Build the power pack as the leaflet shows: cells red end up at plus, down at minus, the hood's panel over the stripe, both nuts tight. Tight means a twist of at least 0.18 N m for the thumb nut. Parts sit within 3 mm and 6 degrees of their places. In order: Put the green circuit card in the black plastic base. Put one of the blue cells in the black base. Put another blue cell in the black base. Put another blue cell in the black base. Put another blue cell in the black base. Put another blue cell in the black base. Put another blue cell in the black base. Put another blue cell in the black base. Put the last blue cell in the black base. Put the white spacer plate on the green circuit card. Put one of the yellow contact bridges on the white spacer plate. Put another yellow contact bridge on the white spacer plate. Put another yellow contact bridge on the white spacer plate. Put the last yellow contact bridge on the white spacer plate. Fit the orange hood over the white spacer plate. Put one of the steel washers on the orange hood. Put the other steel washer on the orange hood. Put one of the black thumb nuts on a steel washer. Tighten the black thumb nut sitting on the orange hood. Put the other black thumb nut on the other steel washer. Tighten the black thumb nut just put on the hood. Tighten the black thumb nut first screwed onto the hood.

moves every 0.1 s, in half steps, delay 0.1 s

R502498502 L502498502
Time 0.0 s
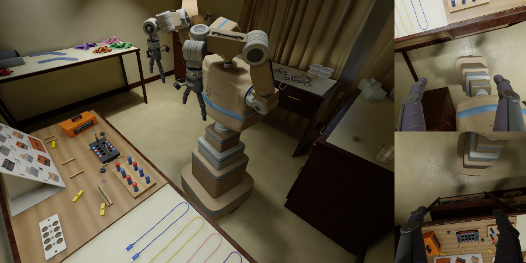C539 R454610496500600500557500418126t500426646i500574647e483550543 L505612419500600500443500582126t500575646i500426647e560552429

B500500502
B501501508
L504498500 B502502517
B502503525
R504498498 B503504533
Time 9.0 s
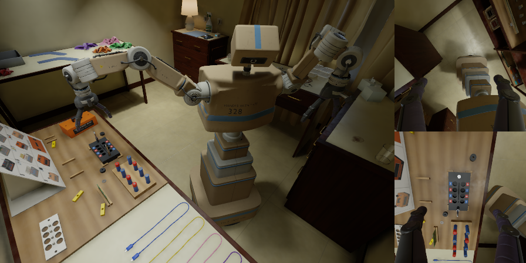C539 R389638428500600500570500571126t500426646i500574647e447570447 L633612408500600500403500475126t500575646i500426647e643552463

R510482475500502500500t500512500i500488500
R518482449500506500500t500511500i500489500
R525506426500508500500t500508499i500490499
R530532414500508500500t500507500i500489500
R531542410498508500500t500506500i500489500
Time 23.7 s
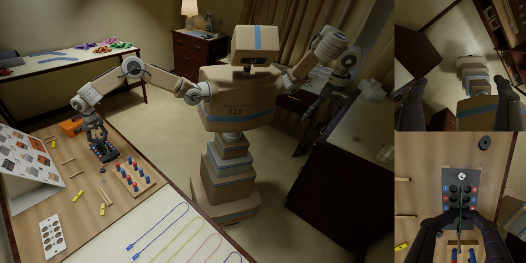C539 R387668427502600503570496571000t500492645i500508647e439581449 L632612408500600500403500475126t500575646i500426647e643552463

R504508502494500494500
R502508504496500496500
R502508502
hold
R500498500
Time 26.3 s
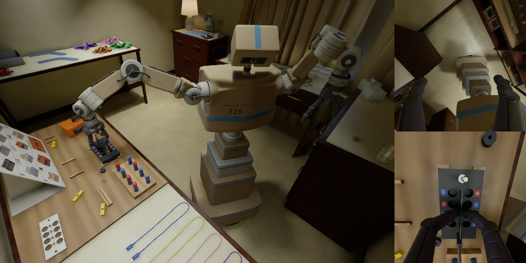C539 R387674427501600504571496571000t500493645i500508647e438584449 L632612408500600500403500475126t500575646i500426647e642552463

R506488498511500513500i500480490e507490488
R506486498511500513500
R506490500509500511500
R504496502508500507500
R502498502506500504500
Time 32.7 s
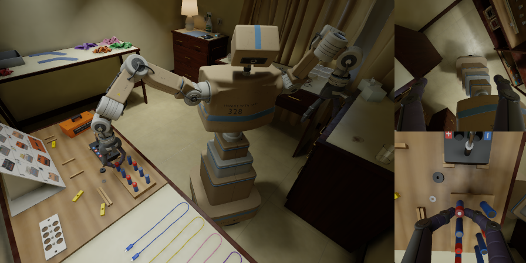C539 R418670393500600500571500570012t500484645i500513646e444577440 L632612408500600500403500475126t500575646i500426647e643552463

R500432502
R502430502
R502446502
R502468502t500516493i500477489
Rt500510496i500485494
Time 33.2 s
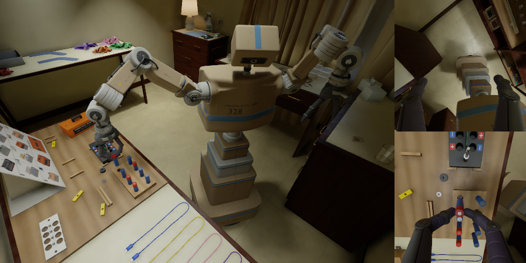C539 R418656393500600500571500571012t500484645i500513646e449570441 L633612408500600500403500475126t500575646i500426647e643552463

Rt500508497i500489496
hold
Ri500488495
R491488513
R474474528
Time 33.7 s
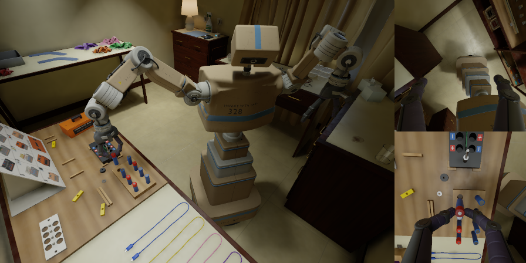C539 R417655394500600500571500570013t500484645i500514646e449570441 L632612408500600500403500475126t500575646i500426647e643552463

R457460545
R444452556
R437454562
R435458563t500509497i500486495
R437478564
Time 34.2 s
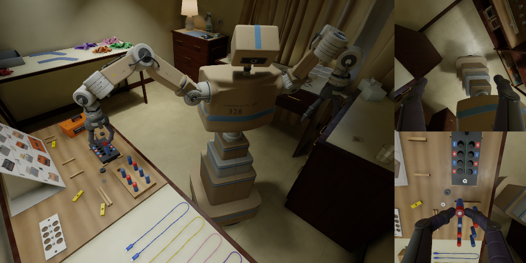C539 R402645408500600500571500570013t500484645i500514646e450568444 L632612408500600500403500475126t500575646i500426647e643552463

R442510560
R452542547t500511496i500483493
R476568524t500512495i500482492
R493570508t500514494i500479490
R502552502t500516493i500477489
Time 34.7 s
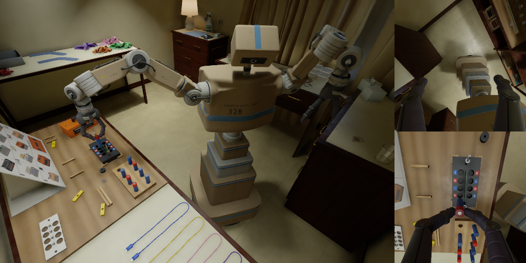C539 R392657417501600500571500570013t500484646i500513647e443575446 L632612408500600500403500475126t500575646i500426647e643552463

R504532502t500518492i500474487
R502512502t500518491i500473486
R502502504t500516493i500477489
Rt500510496i500485493
R502496502t500507497i500488495
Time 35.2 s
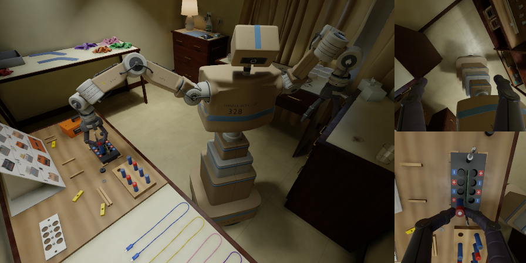C539 R392661417500600500571500571012t500485645i500513646e442577447 L632612408500600500403500475126t500575646i500426647e643552463

hold
hold
R504508500
R504518500502500498500
R504518500
R502514502
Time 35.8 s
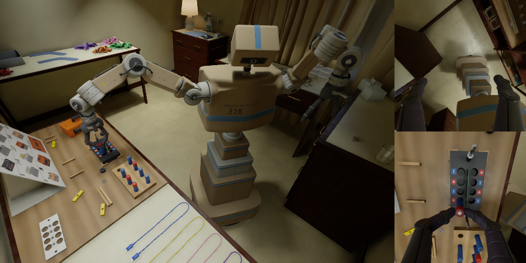C539 R392664416501600501571499570013t500484645i500514647e441579446 L632612408500600500403500475126t500575646i500426647e643552463

R504516502
R502518502
R502516502
R502512502
hold
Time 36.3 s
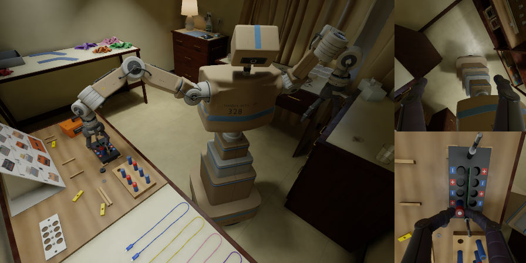C539 R392669416501600501571498570013t500484645i500514647e439581447 L632612408500600500403500475126t500575646i500426647e643552463

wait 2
Rt500506498i500491497
Rt500502499i500497499
Rt500499500i500501500
Rt500497500i500503500
Rt500496500i500504500
hold
Rt500499500i500504500
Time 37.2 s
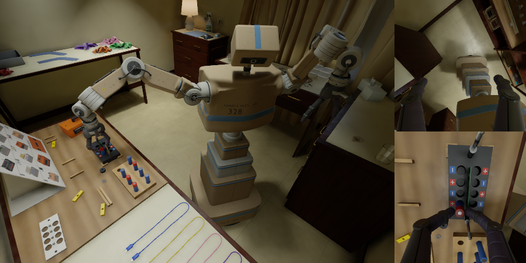C539 R392670416501600501571498570020t500480645i500517647e439581447 L632612408500600500403500475126t500575646i500426647e643552463

hold
R502494504
R502478504t500500501
R506456502
R520436495
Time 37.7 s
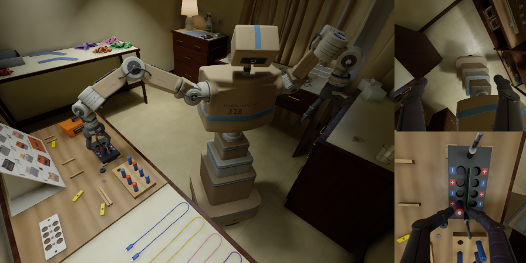C539 R392666416501600501571499570024t500480646i500520647e441579447 L632612408500600500403500475126t500575646i500426647e643552463

R539428489t500499500
R566446481
R586474472500500500500
R595498469498500500500
R595510467
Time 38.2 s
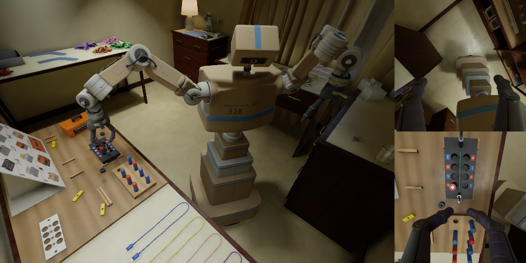C539 R407655411500600501571500571025t500479646i500520647e447569452 L633612408500600500403500475126t500575646i500426647e642552463

R595520469
R584526472498500500500
R562528480
R537526489
R516516497
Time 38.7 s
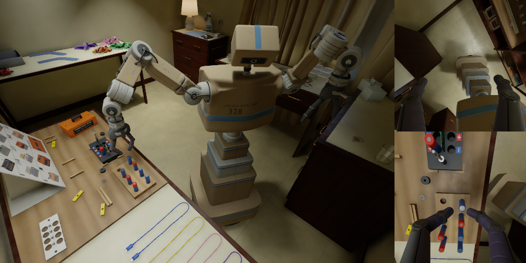C539 R428663404499600500571501570025t500479646i500520647e446570454 L632612408500600500403500475126t500575646i500426647e642552463

R506504500
hold
hold
hold
R500510504
R498522506
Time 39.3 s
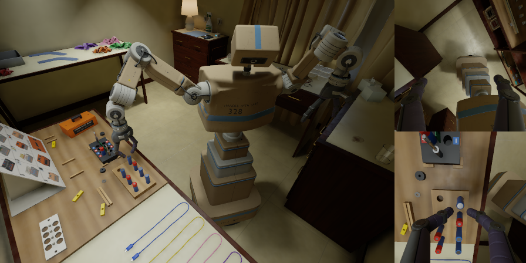C539 R429665403500600500571500570025t500479646i500520647e445571453 L633612408500600500403500475126t500575646i500426647e643552463

R498526504
R500522504
R502516504
R502510502500498500500
hold
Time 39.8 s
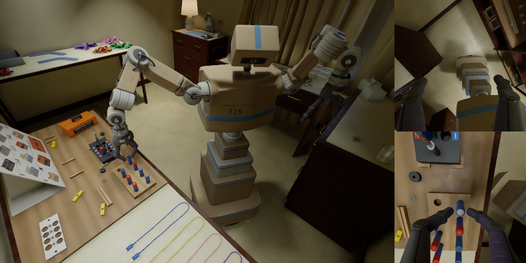C539 R428671404500600500571500571025t500479646i500520647e443574452 L632612408500600500403500475126t500575646i500426647e643552463

R500500502500500500500
hold
R502496502
Rt500505500i500495500
hold
Rt500505500i500495500
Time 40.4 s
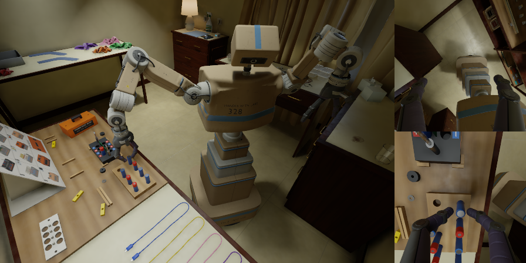C539 R428671404500600500571500571019t500482646i500517647e443575452 L632612408500600500403500475126t500575646i500426647e643552463

Rt500505500i500495500
R502494504t500501500i500499500
R502484504t500507497i500488495
R502468502t500514493i500478489
R502442502t500520491i500471485
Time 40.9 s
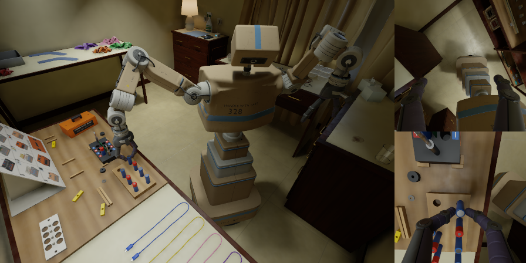C539 R428668404500600500571500571013t500485646i500515646e444573453 L632612408500600500403500475126t500575646i500426647e643552463

R502426502
R502438502
R500458502
R500480502t500515493i500476489
Rt500510496i500484494
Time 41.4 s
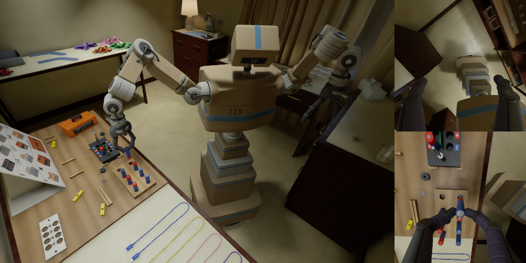C539 R428656404500600500571500571012t500486646i500514646e448567454 L632612408500600500403500475126t500575646i500426647e642552463

Rt500507497i500487495
hold
R500494504
R479480513i500487495e498502502
R456466523e496504504
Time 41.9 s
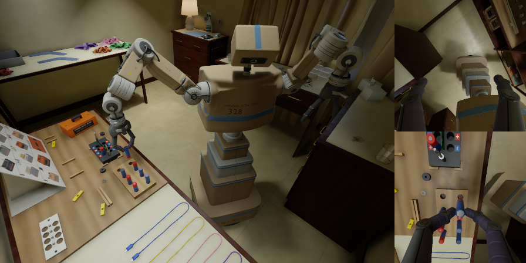C539 R428655404500600500571500571013t500485646i500515646e448567455 L632612408500600500403500475126t500575646i500426647e643552463

R438456530e502498498
R429452535t500510496i500484494
R423450537
R421456536t500511496i500483493
R415470540t500513494i500480491
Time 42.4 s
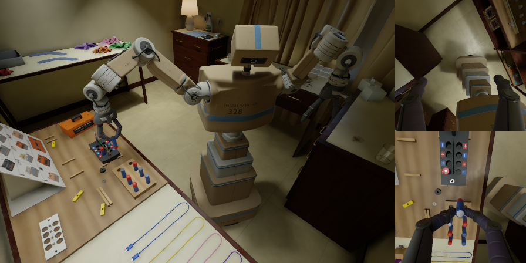C539 R409644412501600500571500571013t500485646i500514646e450566452 L632612408500600500403500475126t500575646i500426647e643552463

R413490540t500515493i500478489
R423520537t500517492i500475488
R434546531t500518491i500473486
R456568523
R479578513t500518492
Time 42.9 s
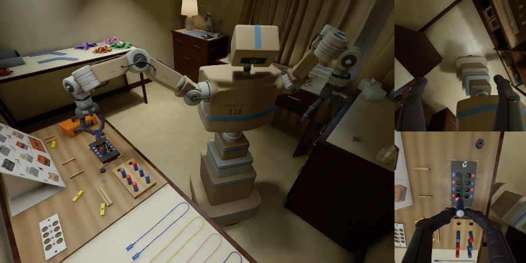C539 R389648420501600500571499571012t500486645i500514646e443576445 L632612408500600500403500475126t500575646i500426647e643552463

R496564506
R502542502
R504520500
Rt500513495i500480491
R502498502t500507497i500488495
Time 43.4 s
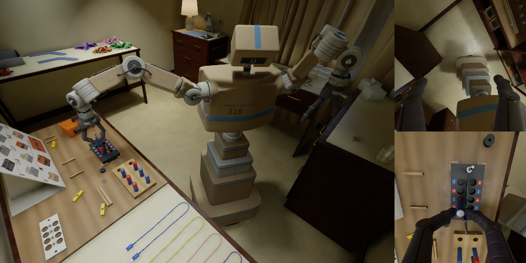C539 R387661421500600500571500571012t500486645i500514646e440580447 L633612408500600500403500475126t500575646i500426647e643552463

hold
Rt500508497
hold
R502498502
R502508502
R504516502500500498500
R504518502
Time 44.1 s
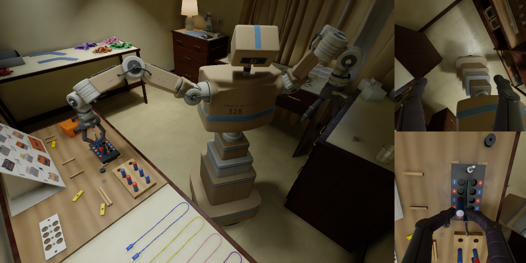C539 R387663421500600500571500571013t500485646i500514646e439582448 L632612408500600500403500475126t500575646i500426647e643552463

R502514502
R502514502
R502518504
R502518504
R502512502
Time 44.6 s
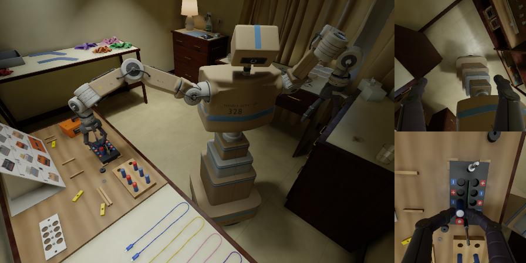C539 R387669421501600500571499571013t500485646i500514646e437584448 L632612408500600500403500475126t500575646i500426647e643552463

hold
hold
hold
R502498504t500507498i500491497
Rt500502499i500497499
Rt500499500i500501500
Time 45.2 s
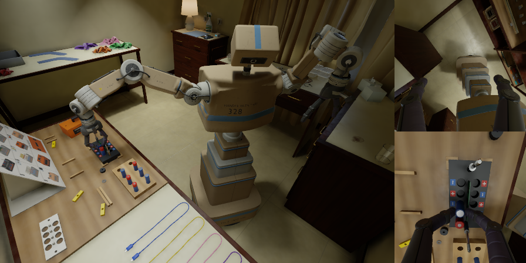C539 R387670421501600500571499571014t500484646i500515646e437585448 L632612408500600500403500475126t500575646i500426647e643552463

Rt500497500i500503500
Rt500496500i500504500
hold
R502496502
Rt500499500i500502500
R502492502
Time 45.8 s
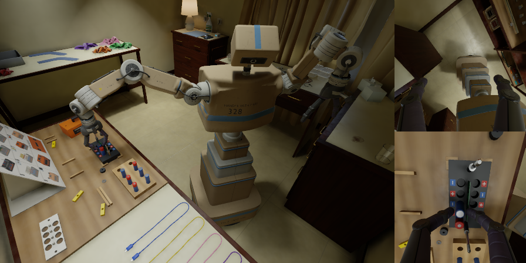C539 R387670421501600500571499571022t500480646i500519646e437585448 L632612408500600500403500475126t500575646i500426647e643552463

R504474502
R508454501
R525434490
R548428477
R575448465
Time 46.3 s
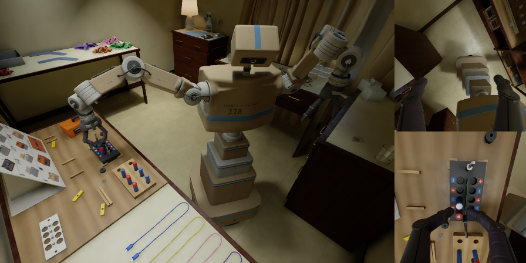C539 R390660419501600500571499571024t500480646i500520646e442577448 L632612408500600500403500475126t500575646i500426647e643552463

R592476455
R598494451
R600504449
R600510449
R598512451
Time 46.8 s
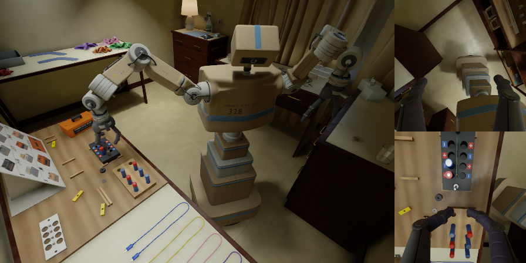C539 R417657405500600500571500571024t500480646i500520646e445571452 L632612408500600500403500475126t500575646i500426647e642552463

R598516453498500500500
R589520456
R564524469
R539524481
R519516491
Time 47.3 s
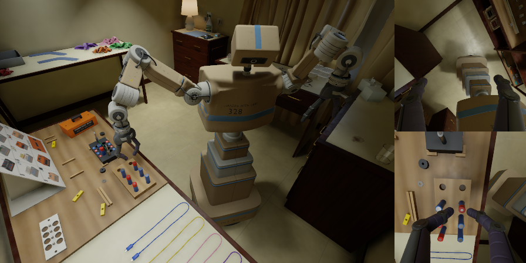C539 R436662396499600500571500571024t500480646i500520646e444574448 L633612408500600500403500475126t500575646i500426647e643552463

R508504501
R504498502
hold
hold
hold
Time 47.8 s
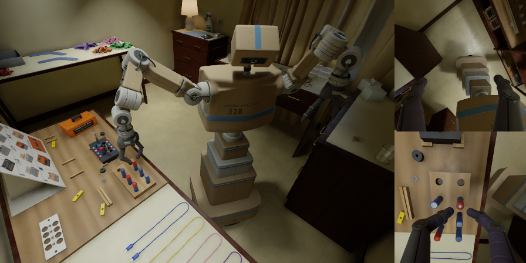C539 R437664395500600500571500571024t500480646i500520646e444574447 L633612408500600500403500475126t500575646i500426647e643552463

R500510504
R500522504
R500526504
R502522504
R502516502
